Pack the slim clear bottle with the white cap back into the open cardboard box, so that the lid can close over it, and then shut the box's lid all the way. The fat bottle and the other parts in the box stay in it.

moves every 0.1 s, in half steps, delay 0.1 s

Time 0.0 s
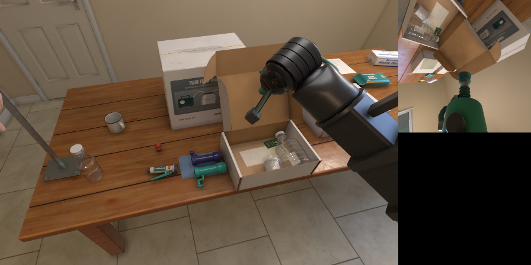C548 R542582361505575566406482527040e556556314

hold
R486510498500496503500
R465526494501490507500
R441542490501484512500
R426552486502480516500
R418558485503480518500
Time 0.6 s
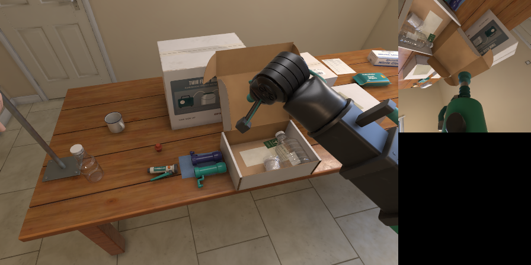C548 R533589360495574567405476519040e554561313

R415562485502482519500
R415560485499486518500
R416560487499488518500
R412562485499490518500
R412562485499492518500
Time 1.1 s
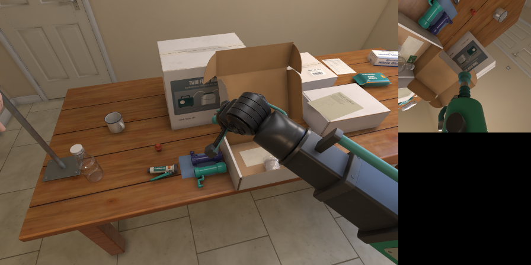C548 R510605356473571565408460506040e543576310

R412562485496494518500
R413562486495496516500
R415562485495498516500
R415562485494500515500
R415562485491502515500
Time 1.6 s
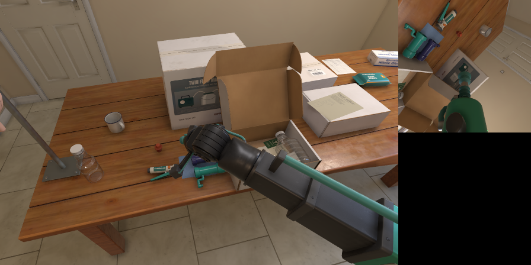C548 R486622352460568562416447504040e528591309

R413562486491502515500
R413562486493504513500
R414562483493506513500
R415560485495510514500
R415560485498512514500
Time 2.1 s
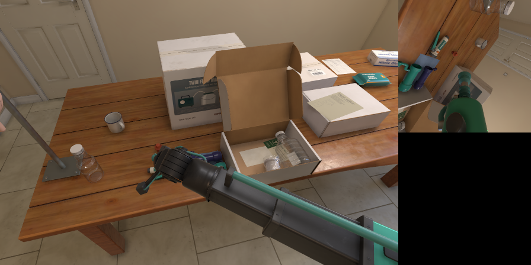C548 R465638349455567559423438511040e509606308

R415562485499514516500
R412562485502516516500
R415560485503516518500
R415562485506516521500
R413562486508514524500
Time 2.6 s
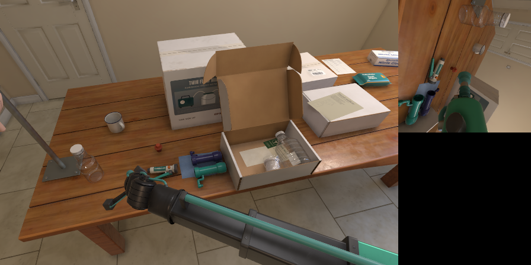C548 R441654345454559566435427520040e486624303

R415562488510514525500
R415562495510514525500
R417562504510512530500
R419564513510510533500
R422566523511510534500
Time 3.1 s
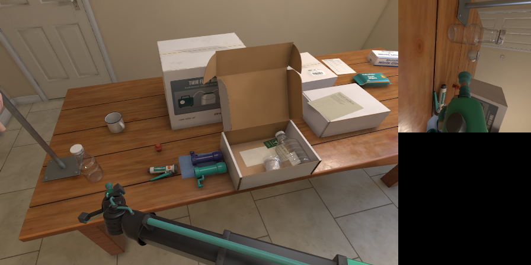C548 R418671343451541577457412520040e465646298

R429560532511506534500
R439550535509504531500
R449544535506502528500
R459536529504500525500
R476522518502498516500
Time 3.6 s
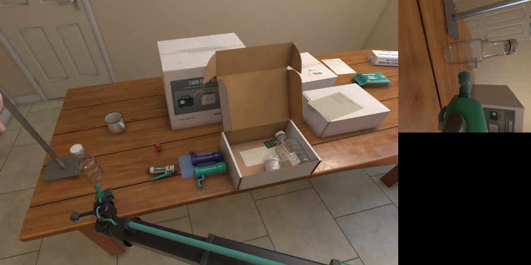C548 R399688352446518582487402513040e448670303

hold
R500500500501500502500
R502500499
hold
R500500500500500500460
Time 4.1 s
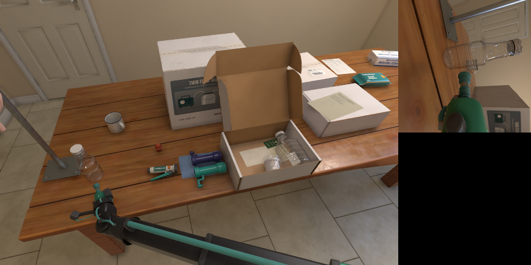C548 R397690353445514582492401511040e446675305

R493502511502500503500
R482508526508500507500
R475514537511500507500
R471514540511500507500
R472506539509500505500
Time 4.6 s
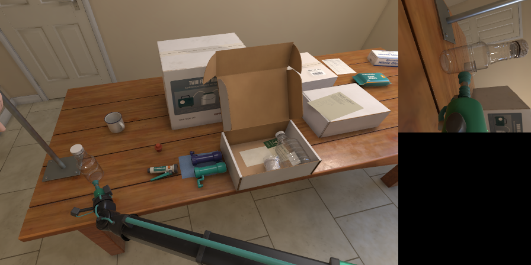C548 R393692359444507583496400506000e443680310

R477502536
R485500527
R489498519
R491498512
R492500509
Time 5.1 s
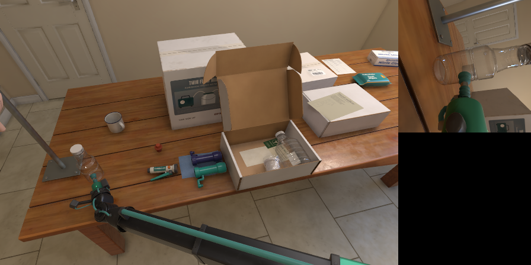C548 R388692367444503583498400503000e437683317

R495500506
hold
hold
R500498500
R502474499492500496500
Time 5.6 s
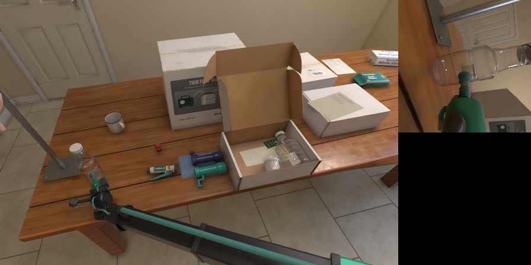C548 R387692368444503583498400503000e436683319

R504444499484502489500
R513420497479502486500
R525410496475502484500
R548416493475502484500
R570426489476502486500
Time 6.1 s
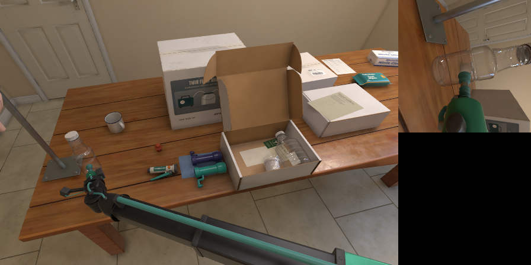C548 R391675367447524582488403520000e438661318

R587446485479504489500
R596462484483506491500
R602470484484506492500
R602472484485506494500
R602472484487506493500
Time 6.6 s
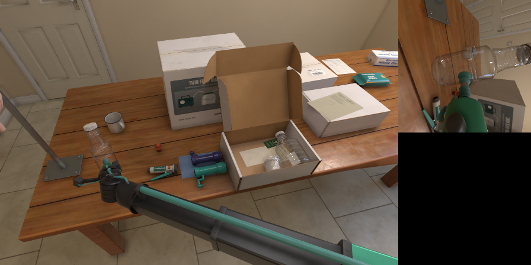C548 R416662363453542578480409538000e458639316

R601472483487506493500
R603472483485506494500
R603472483485506494500
R603472483487506493500
R603472483487506493500
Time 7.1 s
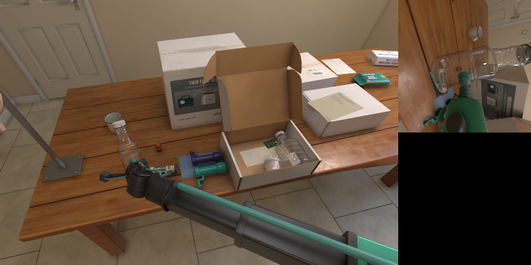C548 R443655358460555574477417550000e482627312

R603474483484508492500
R602472484484508492500
R599472484487506493500
R601474483487506493500
R602472484485506494500
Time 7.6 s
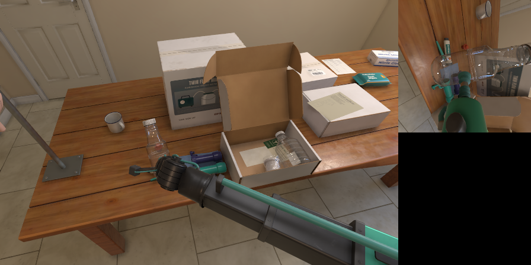C548 R471647353469567567475426562000e505615309

R601472483485506494500
R603472483487506493500
R602474484487506493500
R600474486485506494500
R600474488484506492500
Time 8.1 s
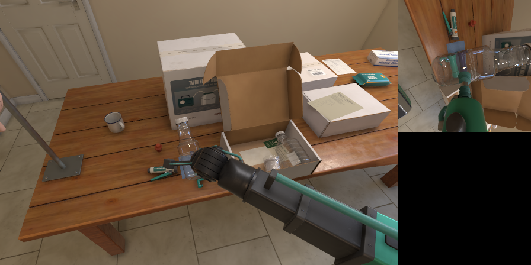C548 R496641349476576560475435572000e528605307

R602478492484506492500
R603484499481506492500
R603490509478506492500
R602496520478506492500
R597506531475506491500
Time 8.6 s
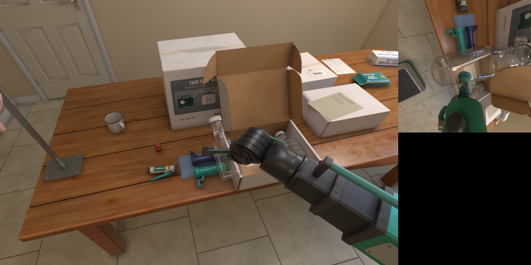C548 R526636348485588545475453584000e551596309

R594514543473506491500
R586522555473506491500
R579530563470506490500
R571538569470506490500
R556544573471504492500
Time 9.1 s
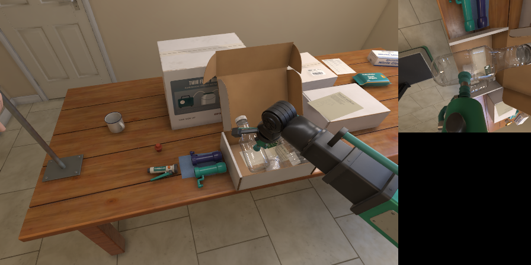C548 R550641362495598521477479595000e567596329

R536552573474504492500
R514554570478502494500
R500550558484500495500
R495538542489500496500
R496522524
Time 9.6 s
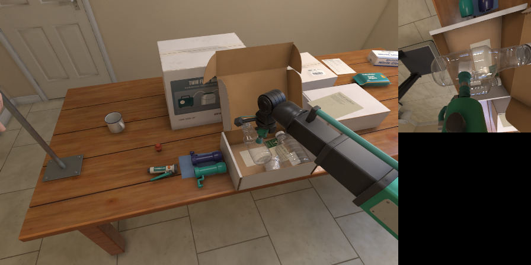C548 R556655379500600500478500598000e569606356

hold
hold
hold
R499516498
R499536496498500501500
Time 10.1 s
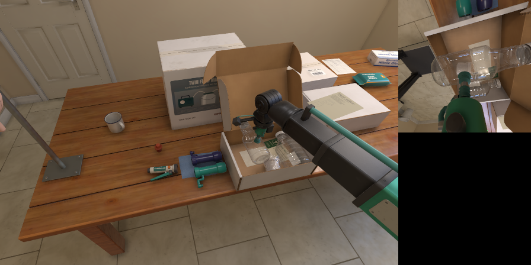C548 R556657381501600499478501598000e568608360

R499550496
R499554498
R500562500
R500564500
R500562500501500502500
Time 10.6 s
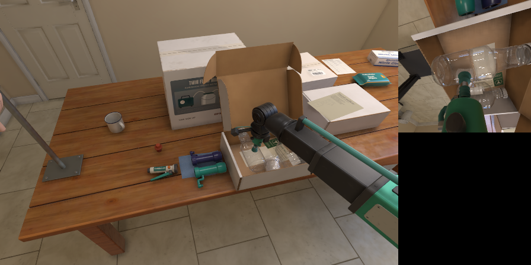C548 R556670380500600498478502598000e568619360

R500558500
R500550500
R500544500
R500536500
R500530500
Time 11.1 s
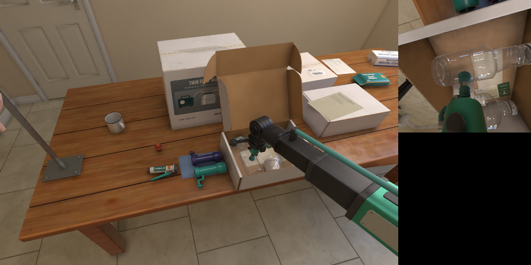C548 R556686380500600499478501598000e568632360

R500522500
R500516500
R500508500
hold
hold
R501506502500500500530
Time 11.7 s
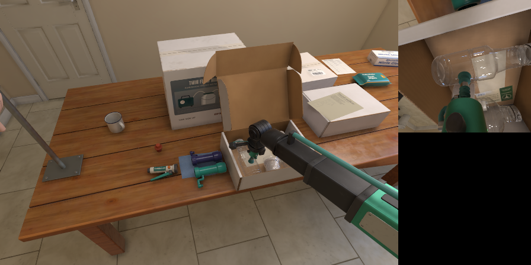C548 R556690380500600499478501598000e568637360

hold
hold
hold
R500502500
hold
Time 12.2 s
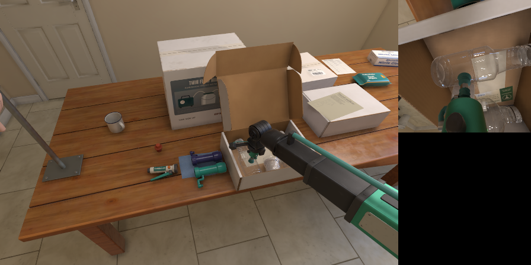C548 R556690380500600499478501598040e568637360

R500486500
R500462500
R500436500
R500416500
R504404505503500500500
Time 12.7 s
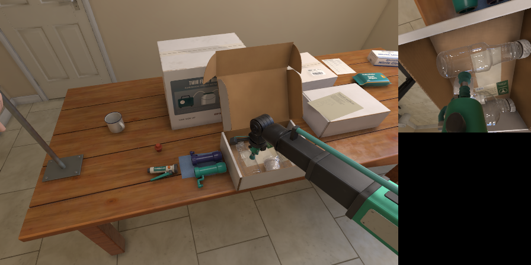C548 R556680380500600499478501598040e569631360

R507402512507500502500
R510402523512500503500
R516406533518500504500
R520412542524500504500
R523416553531500507500
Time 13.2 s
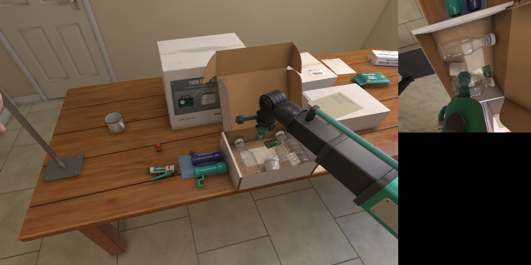C548 R559654386497599510478490597040e571608359

R525420559533500507500
R525422559536500507500
R527424560536502507500
R528426559533502507500
R528426562531500507500
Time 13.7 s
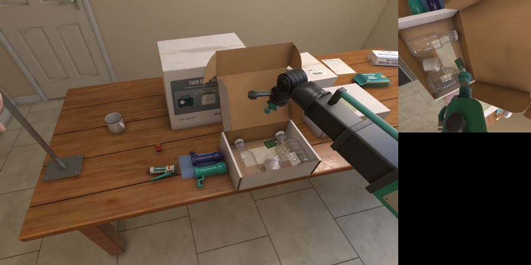C548 R566633402491591540481459589040e580593360

R527428568526500505500
R527432570521500504500
R528438575515500503500
R526442576510500503500
R525444582
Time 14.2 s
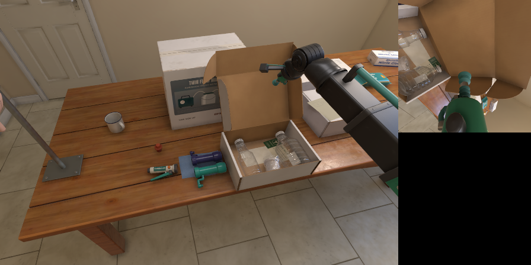C548 R573614421487581557483442579040e588581368

R527448583500500500500
R527450588494500499500
R526456586490500497500
R525456592488500497500
R523458588486500495500
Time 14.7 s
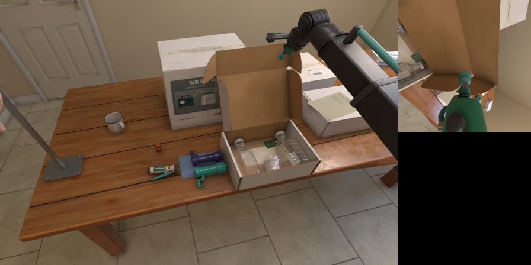C548 R580601441488583555482444581040e593568392

R526458589485500497500
R520466588482500496500
R509480584475500494500
R498496580469500493500
R490510571467500493500
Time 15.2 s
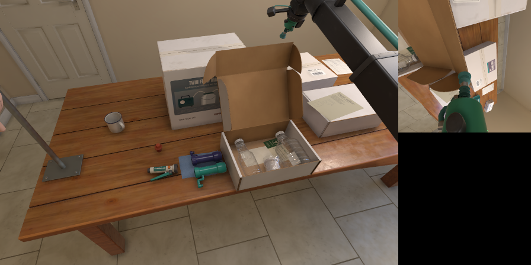C548 R585592465491591540480459589040e595555422

R489532551469500493500
R493556531475500494500
R497568515484500495500
R498560504489500496500
R499540498
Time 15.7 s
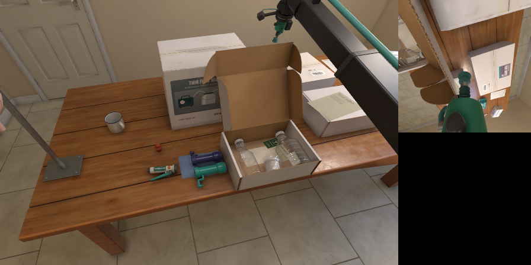C548 R583604478497599515479484596040e591560446

R500518500497500500500
hold
hold
hold
R506500475494500499500
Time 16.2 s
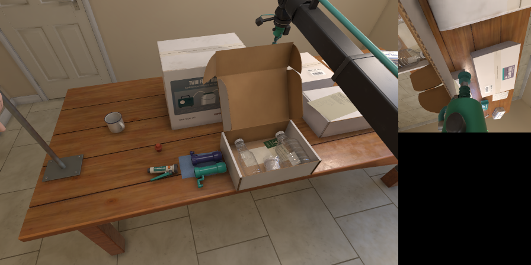C548 R583608477497599513478487597040e590565447

R512502447489500499500
R516504432492500499500
R516506429
R516506429497500500500
R513508445
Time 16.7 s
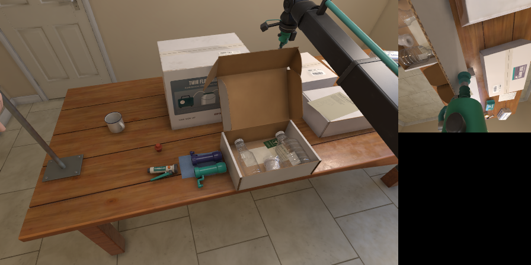C548 R587609462498600508478492597040e593566437

R501522492
R491538537
R487546561
R486548564
R487554555
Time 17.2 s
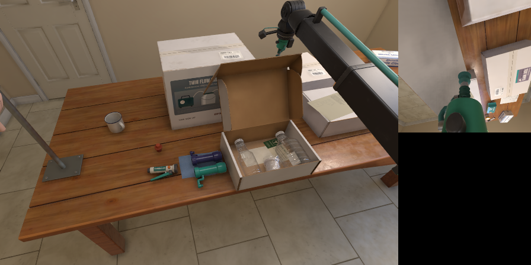C548 R586617466498600507478493597040e593572437

R489562544
R494568528
R499566511
R504558495
R505544484
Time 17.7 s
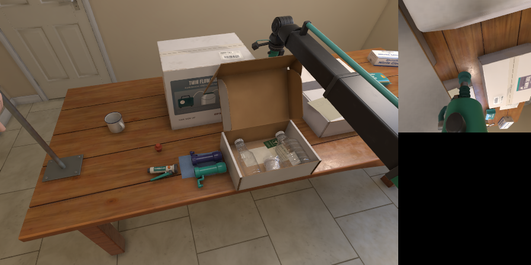C548 R584634475498600507478493597040e591587447

R505510471
R508480461
R512462450
R514458443
R516458432
